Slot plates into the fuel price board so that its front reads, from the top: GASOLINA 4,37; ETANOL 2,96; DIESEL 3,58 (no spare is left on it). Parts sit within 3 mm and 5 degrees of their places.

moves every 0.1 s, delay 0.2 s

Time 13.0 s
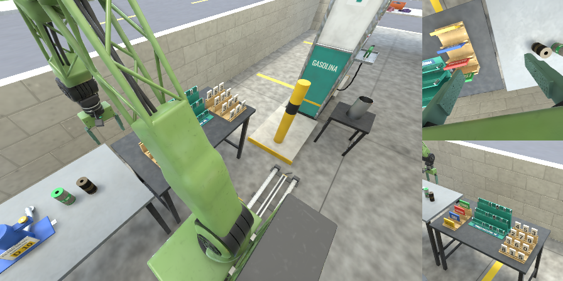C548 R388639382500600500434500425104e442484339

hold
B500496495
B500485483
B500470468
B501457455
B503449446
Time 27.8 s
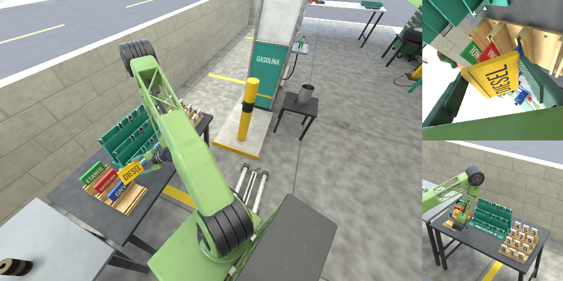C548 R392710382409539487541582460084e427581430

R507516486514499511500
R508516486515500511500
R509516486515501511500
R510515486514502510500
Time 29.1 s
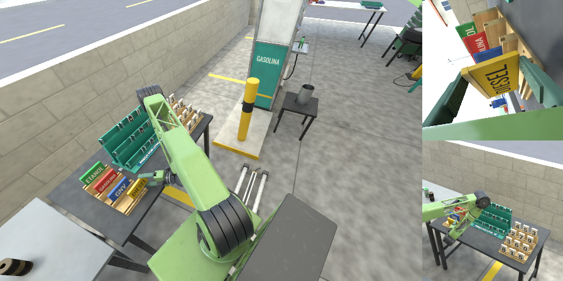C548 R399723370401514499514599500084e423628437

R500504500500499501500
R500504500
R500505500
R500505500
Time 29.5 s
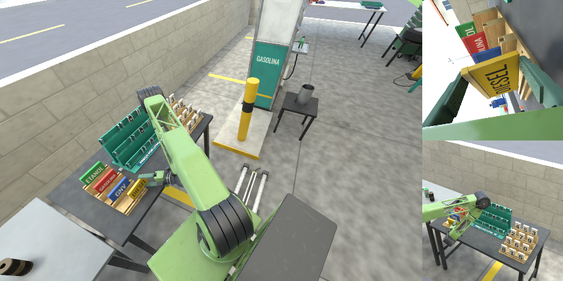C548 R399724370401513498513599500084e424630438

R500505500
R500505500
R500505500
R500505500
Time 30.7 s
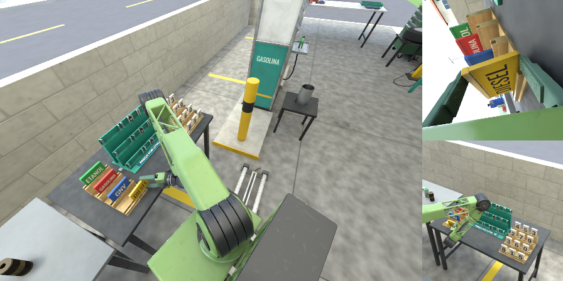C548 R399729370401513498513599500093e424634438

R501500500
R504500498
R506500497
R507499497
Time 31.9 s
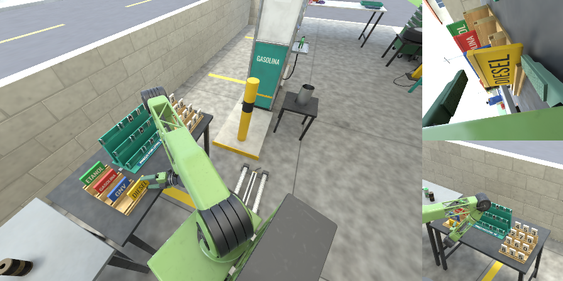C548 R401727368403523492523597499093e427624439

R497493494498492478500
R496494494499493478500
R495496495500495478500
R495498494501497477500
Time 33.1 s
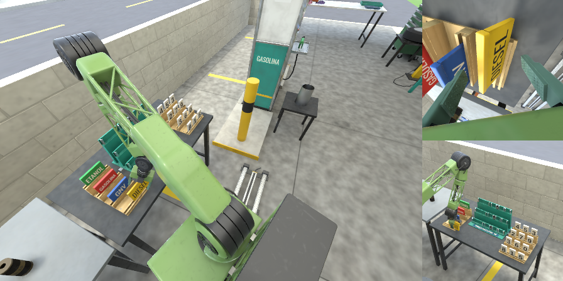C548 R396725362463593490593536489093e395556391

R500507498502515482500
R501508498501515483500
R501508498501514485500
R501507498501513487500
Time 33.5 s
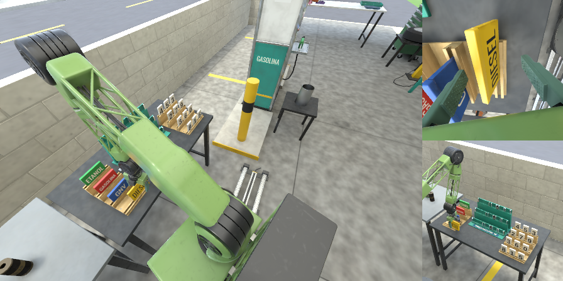C548 R396728361488599498594511469093e385552375

R501504499501508492500
R500502500
hold
hold
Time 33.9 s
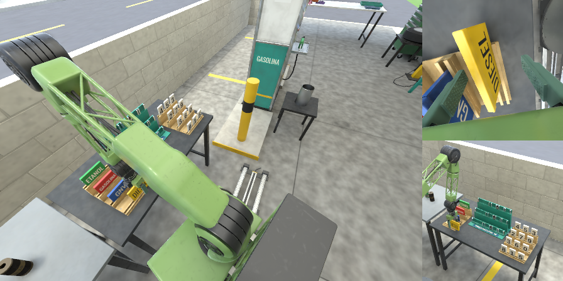C548 R397730360500600500590500457093e381552370

R500500500500500500460
R501500500500500500460
R500500500500500500460
R500500500500500500460
R500500500500499500460
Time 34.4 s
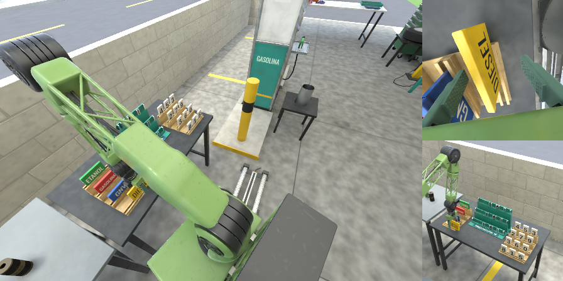C548 R397730360500600500590500457079e381552370

R500500500500500500460
R500500500500500500464
hold
hold
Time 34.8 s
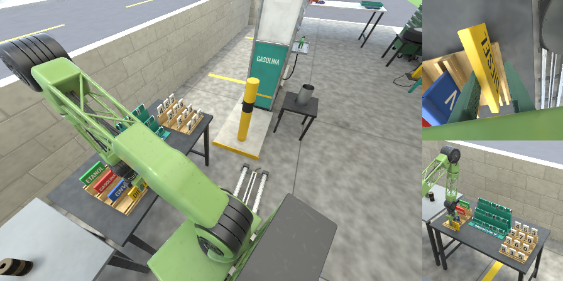C548 R397730360500600500590500457023e381552370

hold
R500498500
R500486500500500500495
R500473501
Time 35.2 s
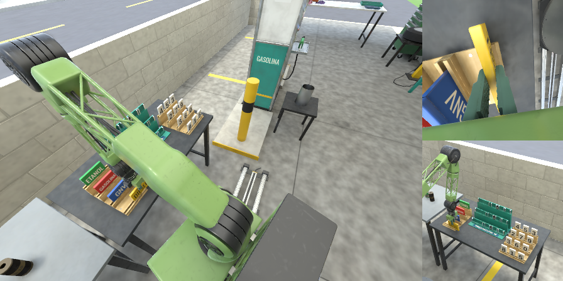C548 R397730360500600500591500458012e382552370

R499461504
R495456509
R492456517
R489460525
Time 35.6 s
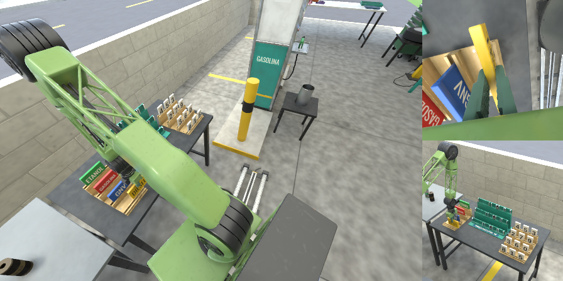C548 R396717362500600500591500458012e391535365

R486469534
R483478540
R481487544
R481494545
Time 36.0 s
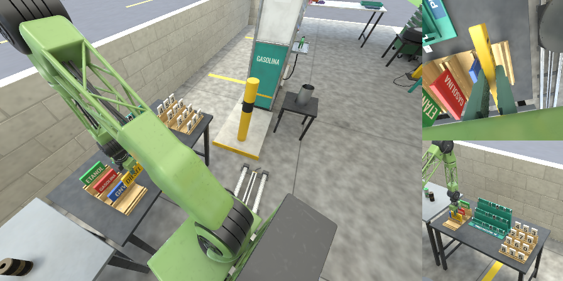C548 R391701374500600500591500458012e404522366

R481500546
R481506546
R481511545
R481515543
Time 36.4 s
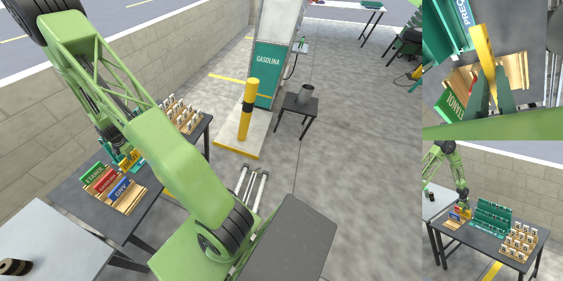C548 R383699394501600500591499458012e407526375

R483521539
R486525533
R491525522
R496521510
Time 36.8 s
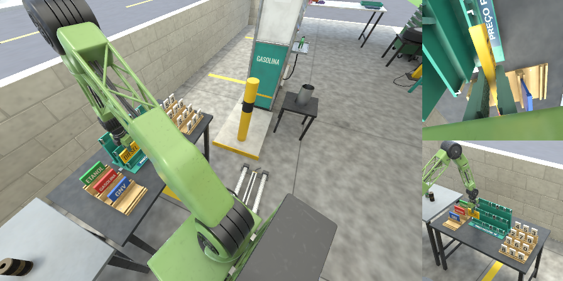C548 R375707412501600500591499458012e405537385

R499512502
hold
R500499500
hold
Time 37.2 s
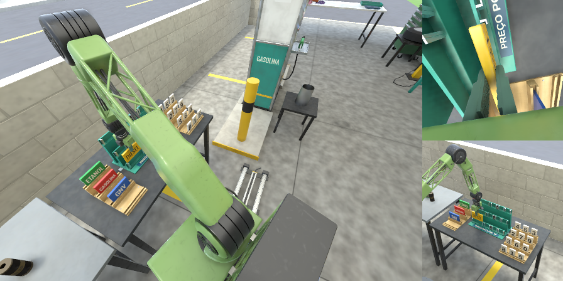C548 R374714417500600500591500458012e403543388

hold
R500501501
R501502501
R501503501
R500504500
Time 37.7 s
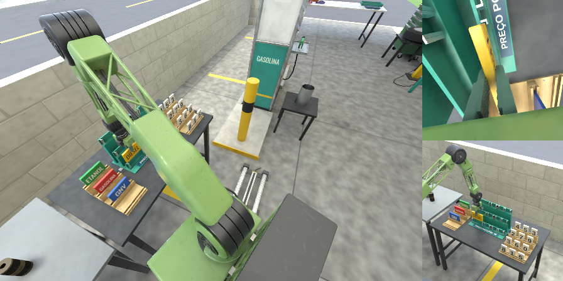C548 R374715417500600500591500458012e403543389

R500505500
R500505500
R500505500
R500505500
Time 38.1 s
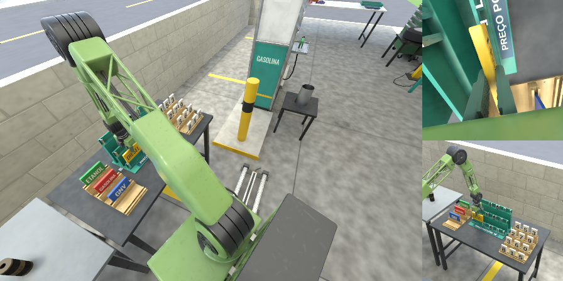C548 R374716417500600500591500458012e403545390

R500505500
R500505500
R500505500
R500505500
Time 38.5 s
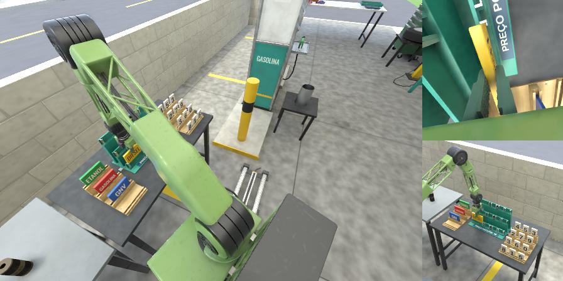C548 R374719417500600500591500458012e401547391

R500504500
R500504500
R500505500
R500505500
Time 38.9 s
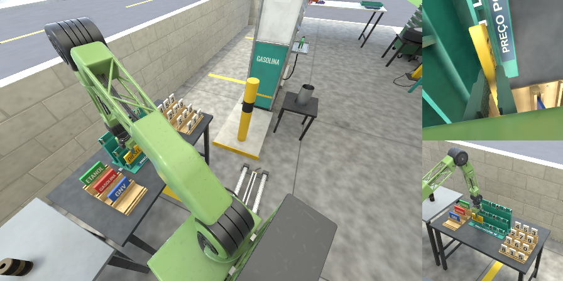C548 R374721417500600500591500458012e401548391

R500505500
R500505500
R500505500
R500505500
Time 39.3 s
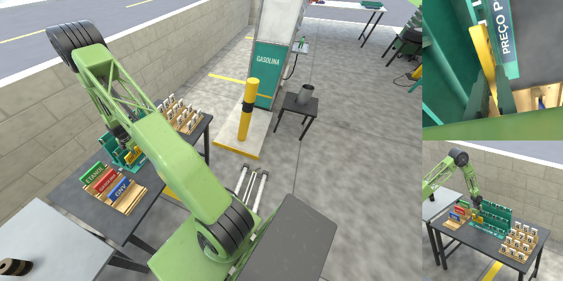C548 R374723417500600500591500458012e400550392

R500505500
R500504500
R500502500
hold
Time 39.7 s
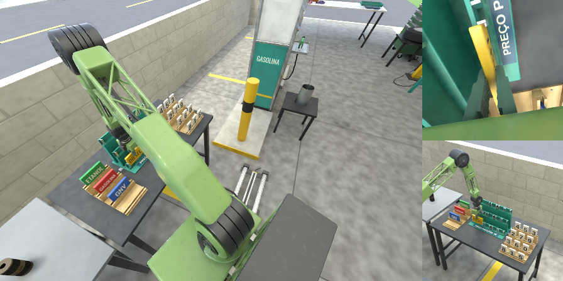C548 R374726417500600500591500458012e399552393

hold
R500501500500501501522
hold
R500500500500500500500
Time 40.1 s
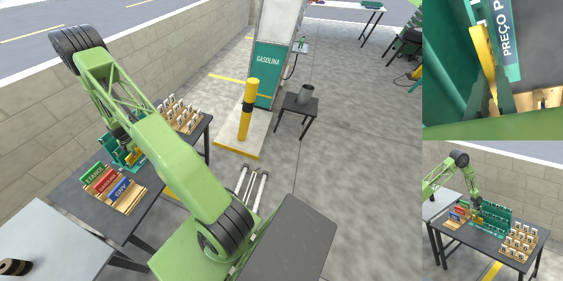C548 R374726417500600500590500457014e399552393

R500500500
hold
hold
hold
hold
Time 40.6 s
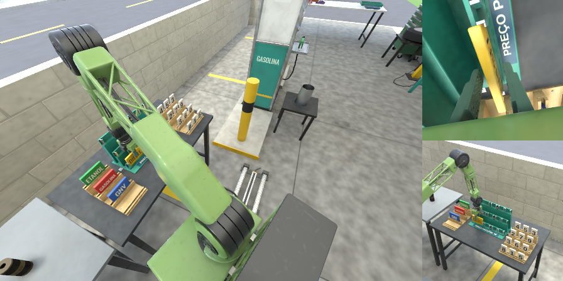C548 R374726417500600500590500457034e399553393

R500486500
R500473498
R500466490
R498468481
R488471473
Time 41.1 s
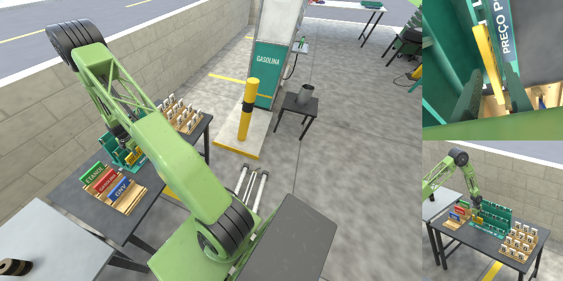C548 R374718417500600500590500457034e402544389

R478474469
R470480467
R468483467
R466485467
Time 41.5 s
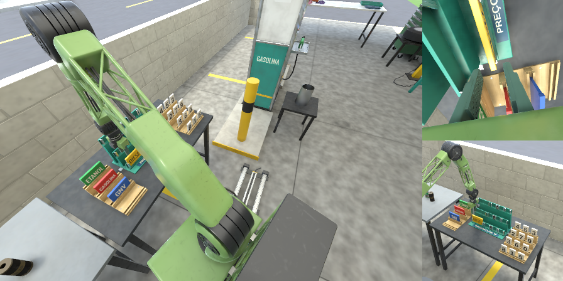C548 R367706404500600501590500457034e399534375

R464487468
R463490469
R463493469499500500500
R463498469
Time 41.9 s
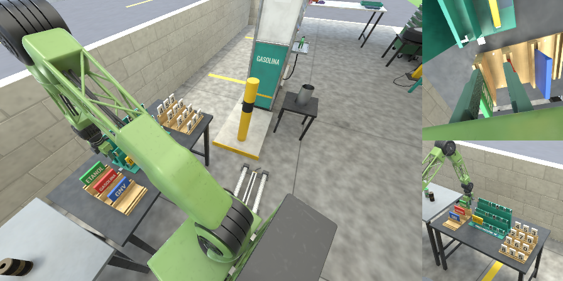C548 R351700390500600501590500457034e392531362

R465504471
R474515479
R484524488
R493528495
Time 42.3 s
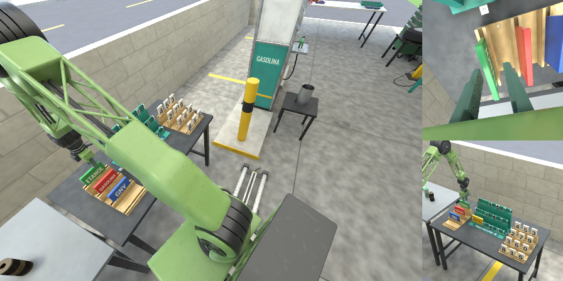C548 R336700377500600500590500457034e383536352

R498525499
R501515500
hold
hold
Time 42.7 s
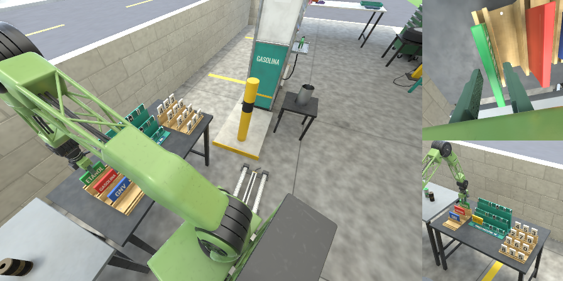C548 R333711375500600500590500457034e378544353

hold
R500500500500500500473
R500500500
hold
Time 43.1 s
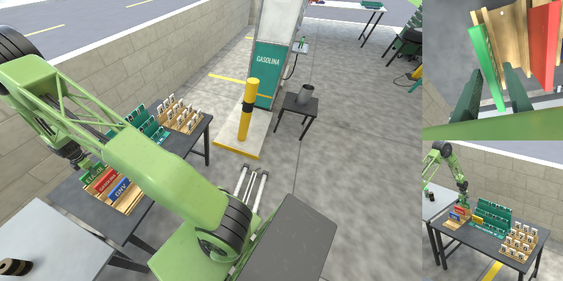C548 R333711375500600500590500457034e378543353

hold
hold
hold
R500497500
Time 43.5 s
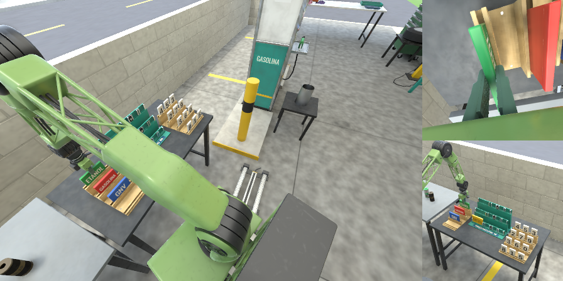C548 R333711375500600500590500457012e378544353

R500485501
R502470503
R508461513
R514460525
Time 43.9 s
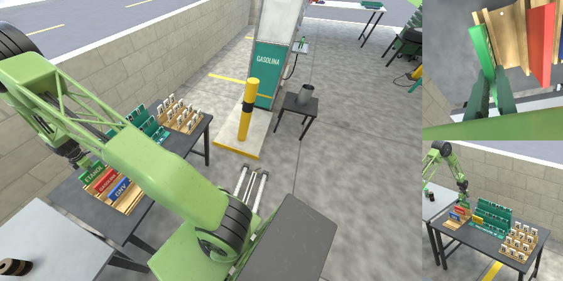C548 R333705376500600500590500457012e381538352

R519466535
R522473540
R524481544
R525485546
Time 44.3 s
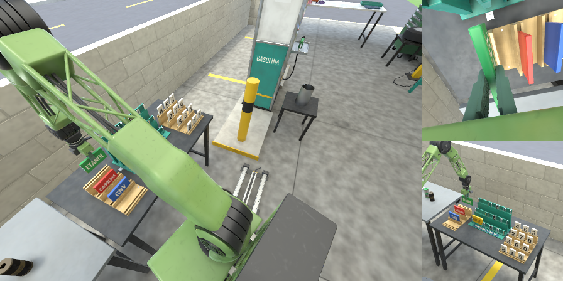C548 R341690390500600500590500457012e393528359

R526490547
R525494547
R524501546
R523509542
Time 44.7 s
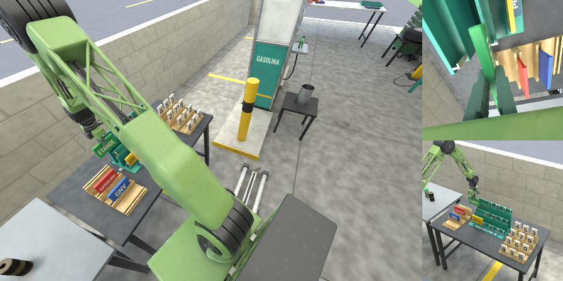C548 R353685410500600500590500457012e404526371

R516516529
R508519514
R502512504
hold
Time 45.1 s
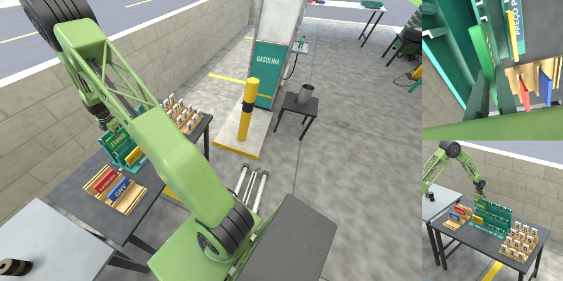C548 R360691423500600500590500457012e407531381

hold
R500500499
hold
hold
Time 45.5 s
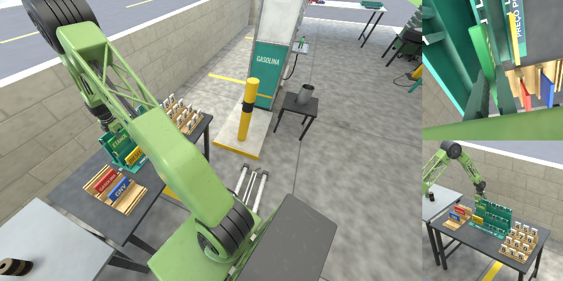C548 R360692423500600500590500457012e407531381

R501501501
R501503501
R500506501
R500508500
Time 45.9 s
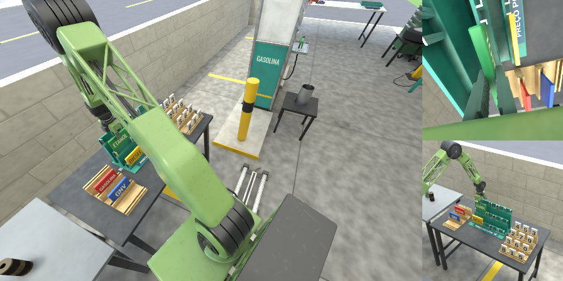C548 R360693424500600500590500457012e406532382

R500511500
R500515500
R500518500
R500519500
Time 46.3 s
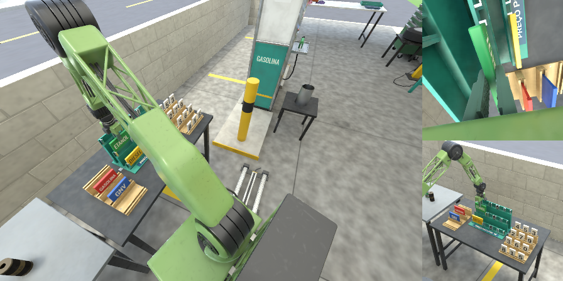C548 R360698424500600500590500457012e405536383

R500513500
R500507500
R500503500
hold
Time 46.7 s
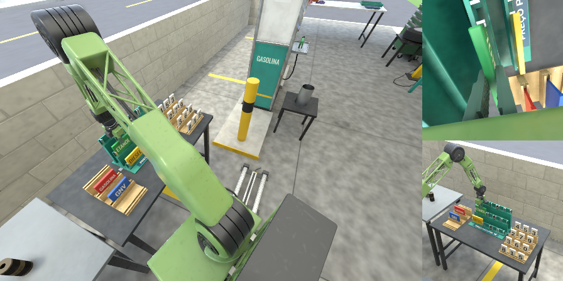C548 R360704424500600500590500457012e402540385

hold
hold
R500501500500500499522
hold
R500501500500500500500
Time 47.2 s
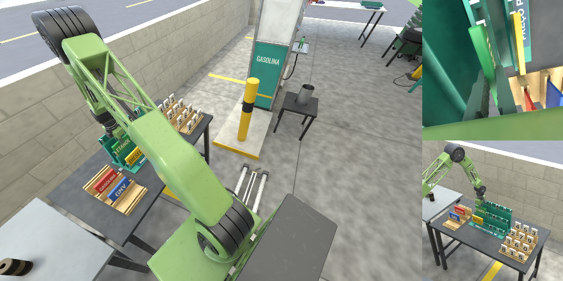C548 R360704424501600500590499457013e402540385

hold
hold
hold
hold
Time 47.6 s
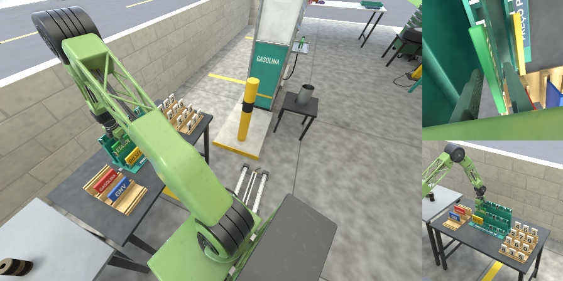C548 R360704424501600500590499457034e402540385

hold
hold
R500485500
R500472498
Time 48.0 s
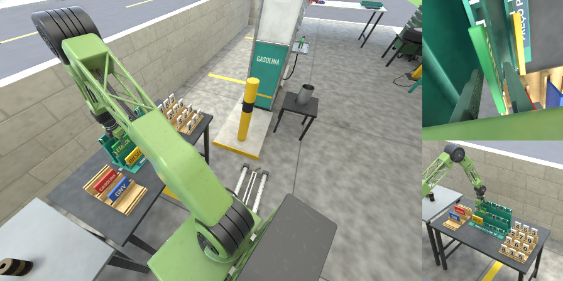C548 R360704424501600500590499457034e402540385

R499470486
R496479473
R493491460
R494500452
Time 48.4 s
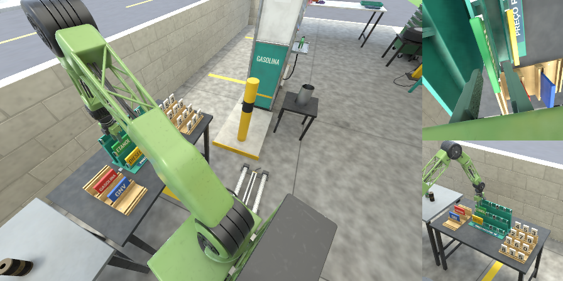C548 R359693418501600500590499457034e405531378

R493507449
R493509448
R493512449500500501500
R493515450
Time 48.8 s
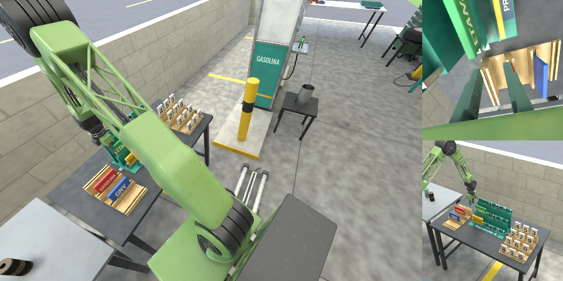C548 R356695396501600500590500457034e398528366

R494518451
R494520452
R495526461
R496531472
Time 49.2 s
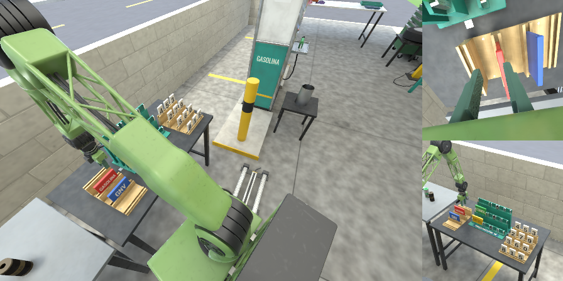C548 R353703374500600500590501457034e388531355

R498531486
R500527495
R501517500
hold
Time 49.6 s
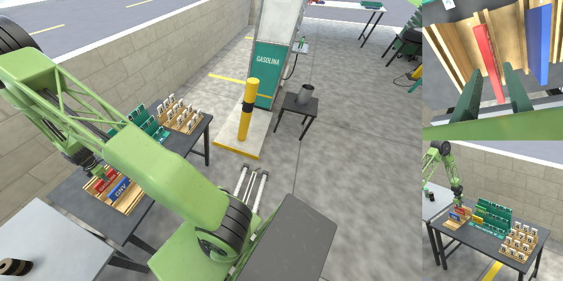C548 R352716366500600500590500457034e379541353

hold
hold
R500500500500500500473
R500500500
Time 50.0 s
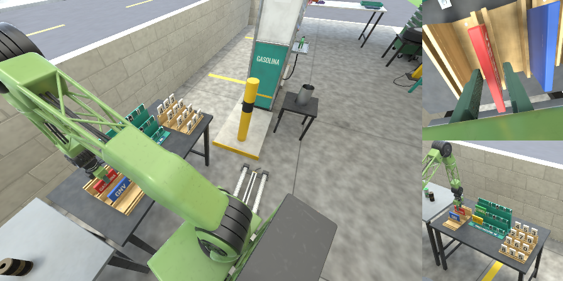C548 R352718366500600500590500457034e379542353

hold
hold
hold
hold
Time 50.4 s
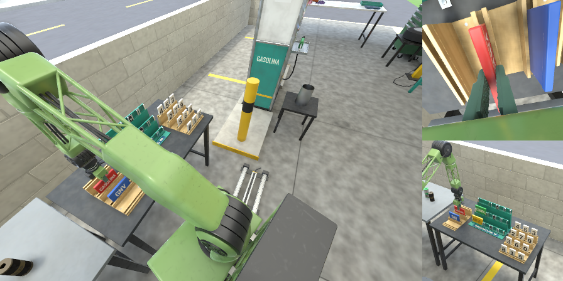C548 R352718366500600500590500457013e378542353

R500497500
R500485500
R500471502
R499459508
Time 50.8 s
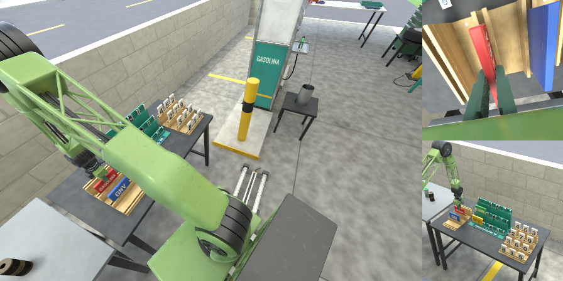C548 R352715366500600500590500457012e380540352

R498454516
R498454524
R497458530
R496462535
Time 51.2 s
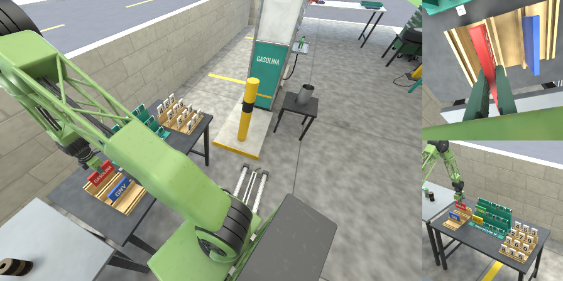C548 R352696373500600500590500457012e391526352

R496465539
R496468542
R495471543
R495474545
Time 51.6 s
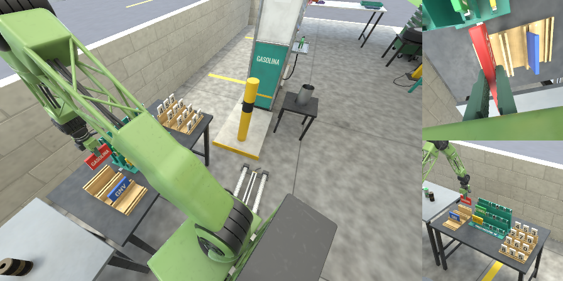C548 R350680390500600500590500457012e402518357

R495476547
R496479548
R496483549
R495489548
